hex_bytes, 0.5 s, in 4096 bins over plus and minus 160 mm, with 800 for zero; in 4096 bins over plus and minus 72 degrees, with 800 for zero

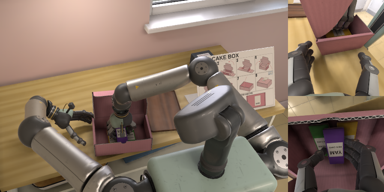R -66 1013 894, -4 98 18, -98 0 -18, 44, tips 0 -33 145, 23 29 146, 0 29 147, -23 29 147. L -216 1013 902, 84 53 -10, -11 -1 -99, 123, tips 0 71 145, 23 -70 147, 0 -70 146, -23 -69 146. Base. Camera 1920, 2 67 75, 100 -3 0

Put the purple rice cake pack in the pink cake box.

83E7FD6C08008008009008007AC80580085B80280085A80280085880380080080080080080004E800800800800800800800800800800800800800800800
